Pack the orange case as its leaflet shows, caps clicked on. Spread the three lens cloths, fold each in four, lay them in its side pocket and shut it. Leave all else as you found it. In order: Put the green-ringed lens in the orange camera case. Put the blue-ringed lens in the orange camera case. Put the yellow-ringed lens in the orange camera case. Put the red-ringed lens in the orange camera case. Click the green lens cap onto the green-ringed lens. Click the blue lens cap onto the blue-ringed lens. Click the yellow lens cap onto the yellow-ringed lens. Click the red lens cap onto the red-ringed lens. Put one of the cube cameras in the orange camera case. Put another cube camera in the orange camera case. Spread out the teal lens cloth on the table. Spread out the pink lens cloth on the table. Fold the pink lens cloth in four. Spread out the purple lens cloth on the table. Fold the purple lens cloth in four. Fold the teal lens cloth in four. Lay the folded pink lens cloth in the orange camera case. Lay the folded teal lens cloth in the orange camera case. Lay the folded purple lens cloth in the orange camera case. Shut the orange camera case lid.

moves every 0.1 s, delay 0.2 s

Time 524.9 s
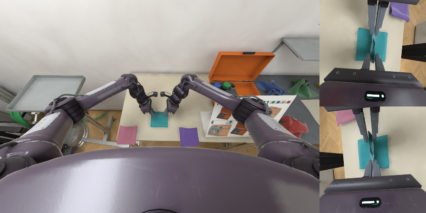C561 R506669331459587474501529596002e578586295 L489669331541587473498471404013e418584296 E500560

R501510508498501499500e478492511 L499510508498500501500e525495510
R501507504499500500500e481495508 L500507504499500500500e520498507
R500504502 L500504502
R500502500500500500507
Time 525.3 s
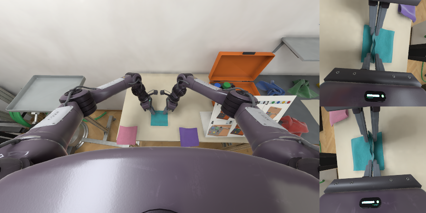C561 R507675336459586470501534594003e570583300 L489675336540586469499466406013e427582301 E500560

hold
hold
hold
hold
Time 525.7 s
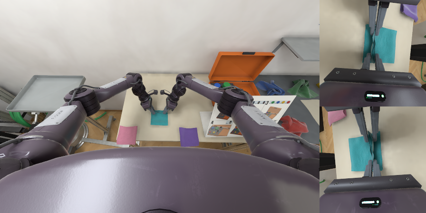C561 R506676337459586469501534594003e568583300 L489676337541586469499466406013e428582301 E500560

hold
hold
hold
L500499497
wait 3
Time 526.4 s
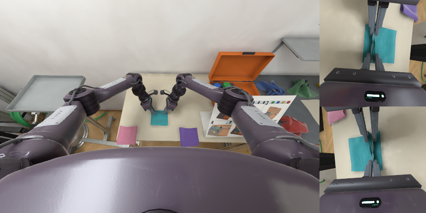C561 R506676337459586469501534594003e568583300 L489676337541586469499466406013e428582301 E500560

R500498498500500500510 L500497498499500500508
R500497498500500500517 L500496498499500500514
R500496499 L500496499
R500495499500500500519 L500495500500501500515
R500494502502500500500 L500494502502501500500
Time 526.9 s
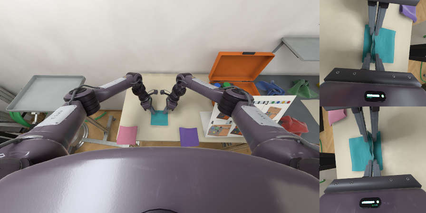C561 R506675337459586469501534594011e568583300 L489675337541586468499465406013e428582301 E500560

R500493505504500500500 L500493504504500500500
R500491507508500500500 L499492507507500500500
R500489509512500500500 L499490509511500500500
R500486510514500500500 L500486510515500500500
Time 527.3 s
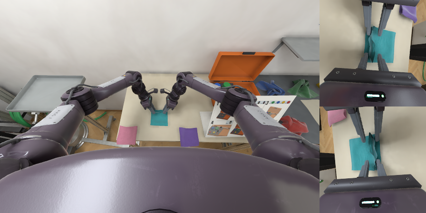C561 R506673339459588475501528596022e573582300 L489672339540587473498471404028e425581301 E500560

R500483509516500500500 L501482509517500499500
R500480506517500500500 L500480506517500499500
R501480502517500500533 L500480502516499500540
R504485497511500500500 L500487499510499501500
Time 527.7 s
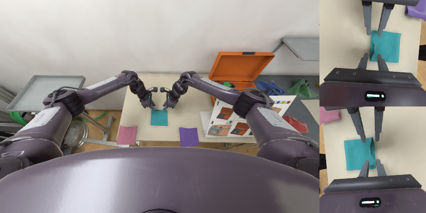C561 R506666344460591496501504600022e585581296 L489665344541591495498495400028e411580296 E500560

R509492492505500499500 L500496497503500502500
R516494488503500498500 L501501496500500504500
R523492482503500497500 L501501495499500506500
R526490477504501496500 L501500493499500507500
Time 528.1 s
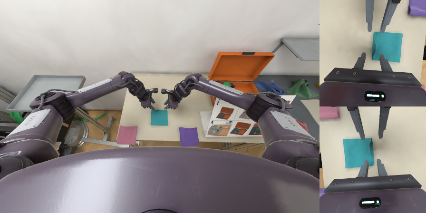C561 R511661341461592507501492600040e595580291 L489662343538593503499504400056e408579295 E500560

R526490475505501496500 L501500491499500507500
R523492474506500496500 L501501491499500507500
R520495473507500497500 L500501493499500507500
R517499472509500498500 L500501493499500508500
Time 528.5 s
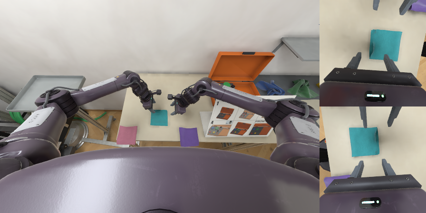C561 R521657331467593515501484599055e606576282 L489663340528596502499502400068e411578297 E500560

R514501470510500498500 L500500492499500508500
R512501468511501499500 L501500492499500507500
R511502467512501499500e520490469 L501501492499500507500
R510503467512500499500 L502503490499500507500e516497508
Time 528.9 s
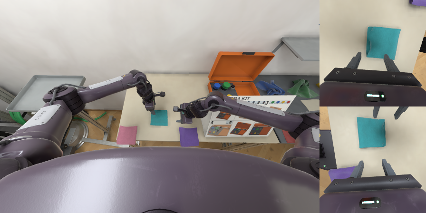C561 R528657318470591529501470595055e617574268 L489663338516599500499500400068e417578300 E500560

R510502468512500499500 L504505490500500506500e516495508
R510502469511500499500 L506506489500500506500e516495507
R509501470511501500500e508497469 L506507488500500505500e517498505
R509501470512501500500e505503470 L506509488500500505500
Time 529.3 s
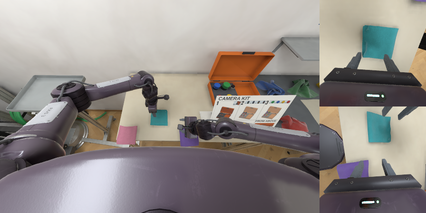C560 R533658304471585544501454589055e624569254 L491665334506600499499499400068e423576303 E500560

R510501470512501499500e501508476 L506510489500500504500e517501504
R511501471512501498500 L505513491500500503500e514498504
R511501471512501498500 L503514495e510500502
R508501478510500499500 L501512497
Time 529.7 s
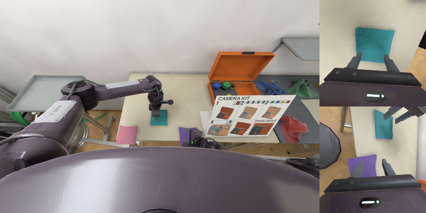C560 R538659290473577558501440580055e625571243 L494670330500600499499499400068e430576305 E500560

R505500486507500499500 L500508498
R502499493 L500503499
hold
hold
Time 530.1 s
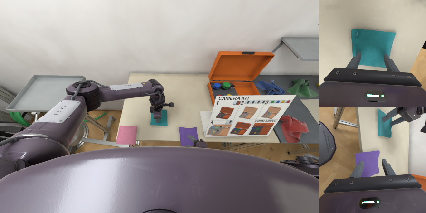C560 R541659283474571566500432573055e624574240 L495674329500600499499499400068e431577305 E500560

hold
hold
R498499499
R497499499 L498499500
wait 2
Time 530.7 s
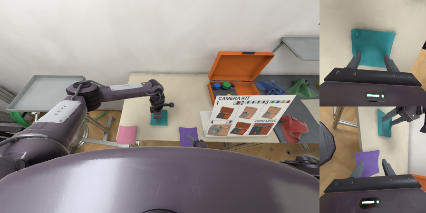C560 R540659283474571566500432573055e624574240 L495674329500600499499499400068e431577305 E500560

hold
L499501499
L499505499
L499507499
L500508499
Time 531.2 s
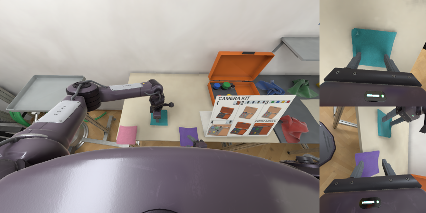C560 R540659283474571566500432573055e624575240 L495675329500600499499499400068e431578305 E500560

L499508499
L499505499
L499503499
L499503499
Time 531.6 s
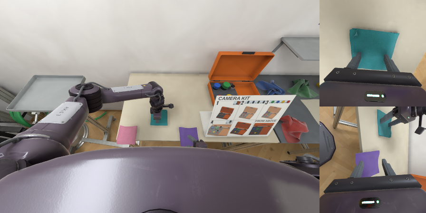C560 R540659283474571566500432573055e624575240 L495678329500600499499499400068e432579304 E500560

L499503499
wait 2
L499503498500499500500
L499503498500497500500
L499502498500495499500
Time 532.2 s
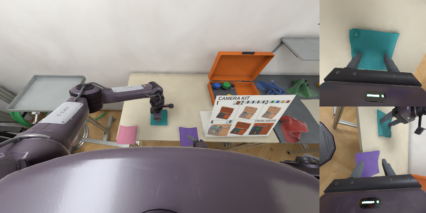C560 R540659284474571566500432573055e624575240 L495678330500600499499499400068e433579304 E500560

L499502497500493499500
L499503496500490500500
L499503495500488500500
L499503493500487500500
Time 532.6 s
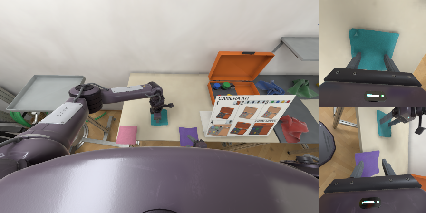C560 R540659284474571566500432573055e624575240 L495678329500600499508499400068e432580304 E500560

L499503492500487500500
L499503492500486500500
L499503492500486500500
L499503491500486500500
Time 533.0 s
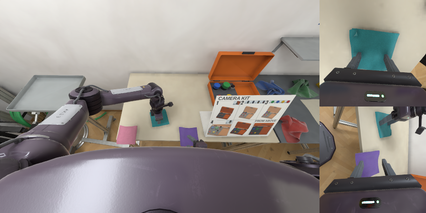C560 R540659283474571566500432573055e624575240 L495678327500600500527500404068e431582302 E500560

L499503490500486500500
L499503489499486500500
L500503488500486500500
L500503488500486500500
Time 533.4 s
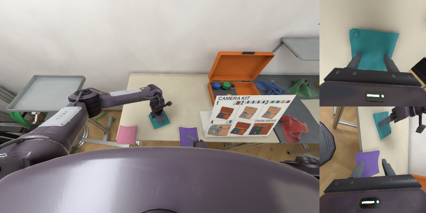C560 R540659283474571566500432573055e624575240 L495678324501600500546499411068e429585301 E500560

L499503488499486500500
L499503487500486500500
L499503486500486500500
L500503485499486500500
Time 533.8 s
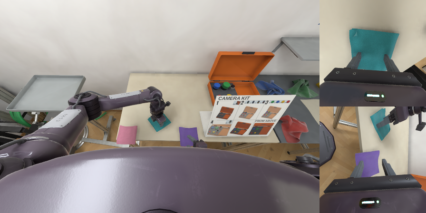C560 R540659283474571566500432573055e624575240 L496678320501600500564499423068e428587299 E500560

L500504486499486500500
L499503485500486500500
L499503484500486500500
L499504484499486500500
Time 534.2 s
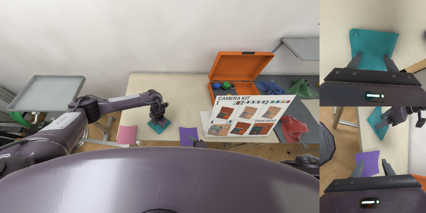C560 R540659283474571566500432573055e624575240 L496678315501600500578499438068e427590296 E500560

L499503483499486500500
L500503483499486500500
L500503483500486500500
L500503482500486500500
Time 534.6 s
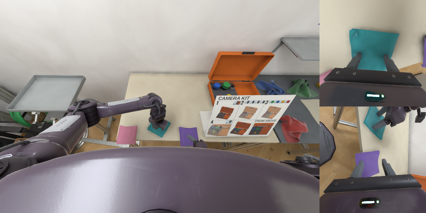C560 R540659284474571566500432573055e624575240 L497678309501600500590499456068e426593294 E500560

L499504481499486500500
L499503481499487500500
L499503481499487500500
L499503482500487499500
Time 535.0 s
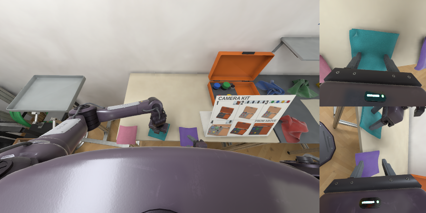C560 R540659284474571566500432573055e624575240 L497678302501600500597499476068e425596291 E500560

L499503483500489500500
L499504486499491500500
L499503489499493500500
L498503491499495500500
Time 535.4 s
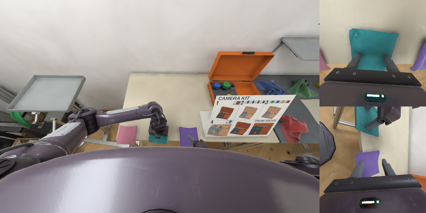C560 R540659284474571566500432573055e624575240 L497678296501600501600499493068e424599288 E500560

L499503494
L499503496500499500500
hold
hold
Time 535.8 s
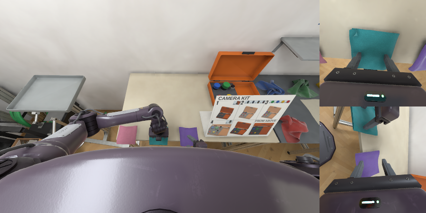C560 R540659284474571566500432573055e624575240 L497678294501600500600499499068e424600287 E500560

hold
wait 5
R500500498 L498499498e498497502
R501500496 L498495498e498494505
R502500494499501500500 L498487499e498492507
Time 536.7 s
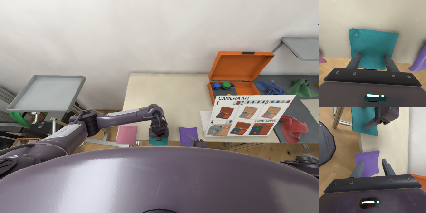C560 R540659284474571566500432573055e624574240 L498678294501600500600499499068e424599287 E500560

R503500492498501499500 L496480499500502499490e497485513
R504501489497501499500 L490483501500508500500e491480516
R505502487496501499500 L484489501500514500500e487478514
R506502486495500499500 L481492501500516500500e484478511
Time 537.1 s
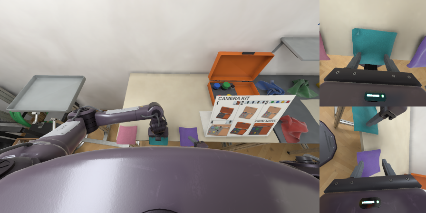C560 R542660281475572564501434575055e624573240 L496673294501600500600499496068e422593292 E500560

R507501486496500499500 L480494502500517500500e484478509
R506501487496501499500 L480495502500517500500e484479508
R506502486496501499500 L480494501500517500500e484483504
R507503486496501499500 L480494501500517500500
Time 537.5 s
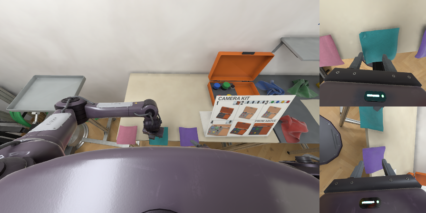C560 R545660275476577560501439579055e626569238 L488669295501600500596499471058e415584297 E500560

R507502487496501499500 L480494502500517500500
R507503488496501499500 L480494502500517500500
R508503488496501500500 L480494502500517500500
R508504489496500500500 L480495501500517500500
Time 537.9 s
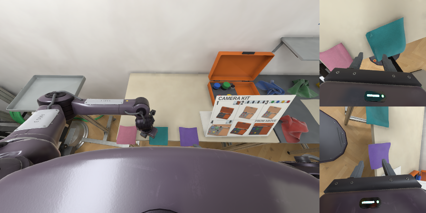C560 R548661270478581555501444583055e627566238 L479667296501600500585499447058e407578295 E500560

R508504490496500499500 L480495500500517500500
R509505491496500499500 L481496499503515500500
R509506491497500499500 L482498498507514500500
R509506491497501499500 L483500496510514500500
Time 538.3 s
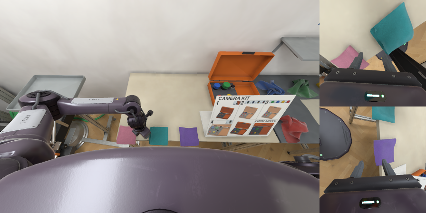C560 R553663265479584550501449586055e628561237 L471664296501600500568499427058e399574292 E500560

R509507491497501500500 L483501494511513500500
R510507492497500500500 L484501493511513500500e477492481
R510507493497500499500 L484501494511513499500e475488476
R510507493496500499500 L484501494511513499500
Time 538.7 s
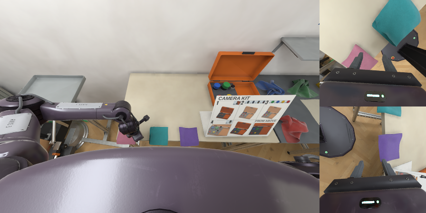C560 R557667262480587546502453588055e629558237 L464665295503599515551511415058e389571284 E500560

R510507493496500499500 L485501493511513499500
R510507493497500499500 L486500493511512499500
R509507493497500499500 L486499494511512499500
R510506493497500500500 L486499495511513499500e482489462
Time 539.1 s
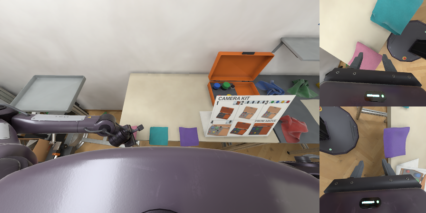C560 R562670259481589541501458591055e629556237 L457665292508595530534525410058e377566270 E500560

R511506493497501500500 L486499496512513499500e486494463
R510507492497500499500 L485500494512513499500e490495468
R510507492497500499500 L485499494512513499500e493494474
R510507493496500499500 L486500494512514500500e495495478
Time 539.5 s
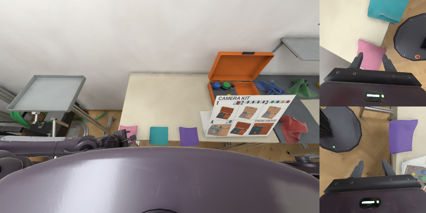C560 R567673256482591537502463593055e630553237 L451665290515589542517540410058e371562255 E500560

R510508493496500500500 L487501493513513500500e496497481
R511508493497501500500 L490504492514509499500e500507489
R511507492497500499500 L492506490516504500500e505521499
R510506492497500499500 L494507488517500500500e509532503
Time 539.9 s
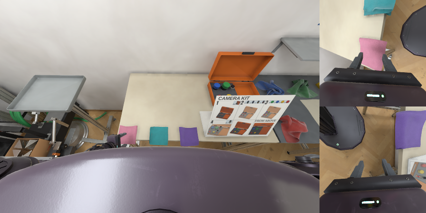C560 R571677254483593532501468595055e630552237 L445666287525580554501556417058e369561247 E500560

R511507492497500499500 L495507487518499500500e512538500
R511507493496500499500 L496508486518500500500e515540495
R510507493496500500500 L496508486518500500500e516538490
R510507492497501500500 L496510489517499500500e518537486
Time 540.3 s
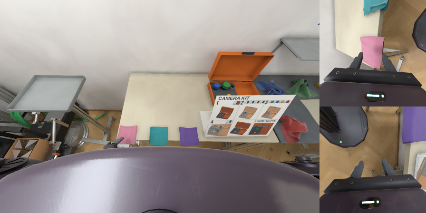C560 R576680250484595527501473596055e630551237 L442669282526564572499575434058e374576247 E500560

R510507492497501499500 L497513492516499500500e521536483
R509506493497500499500 L499517497514499499500e521532483
R507505496498500500500 L500520503510500499500e519526485
R504503497 L500517505506500500500e514517489
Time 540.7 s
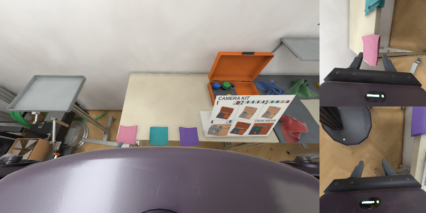C560 R581683248485596522502478597055e630551237 L441675278526543586500589455058e383592240 E500560

R502501498499500500500 L499511504503499501500e509510492
R501501498 L499506502
L499502501500500500500
hold
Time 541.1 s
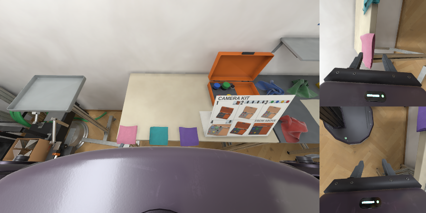C560 R582685246485597521502480598055e630551237 L441681279526536590500593463058e387597236 E500560

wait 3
L500500499
hold
hold
L502499507501500500500e499499498
L504498514e498498497
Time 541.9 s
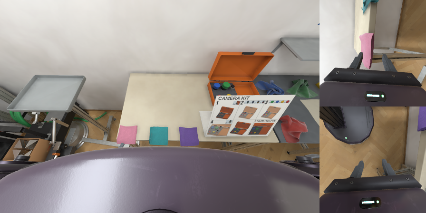C560 R582685246485597520502480598055e630551237 L441681280526536590500593463058e387597236 E500560

L504497515e497497497
L503498513e497497496
L502499512e498498497
L503498511500500500496e499498499
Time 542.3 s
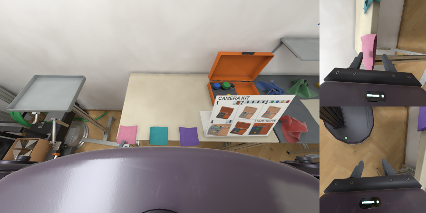C560 R582685246485597520502480598055e630551237 L442680285526535590500593464058e386596235 E500560

L502498508e500499499
L501499505500500500492e499499498
L501499503e499499497
L500498502500500500487e499499496
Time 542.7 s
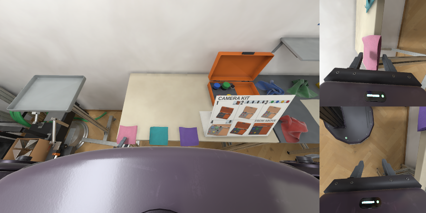C560 R582685246485597520502480598055e630551237 L444680290526535590500593464058e386595234 E500560

hold
L500499499500500500493
L500498498
L499498498500500500493
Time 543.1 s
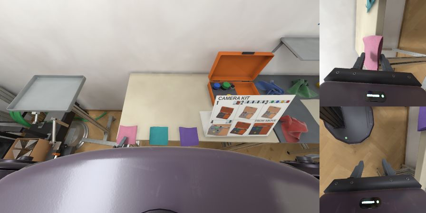C560 R582685246485597520502480598055e630551237 L444679291526535590500593464039e385595233 E500560

L499499498
L500499498501500500492
L500499497
L500499497500500500493
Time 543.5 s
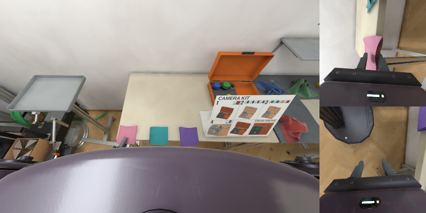C560 R582685246485597520502480598055e630551237 L444679290526535590500593464025e385594233 E500560

hold
L499500498500500500492
L499501498
L500501498500500500495
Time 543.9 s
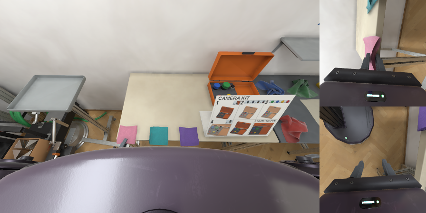C560 R582685246485597520502480598055e630551237 L444679289526535590500593464012e385594232 E500560

L500500498500500500495e500499496
L499500498
hold
hold
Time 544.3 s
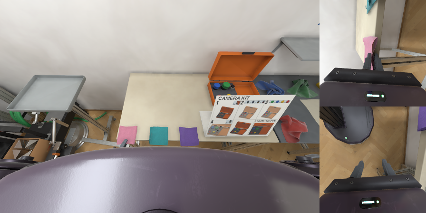C560 R582685246485597520502480598055e630551237 L444679289526535590500593464009e385594231 E500560

hold
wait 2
L500498500499500500500
L500496500498500500500
L500491500496500500500
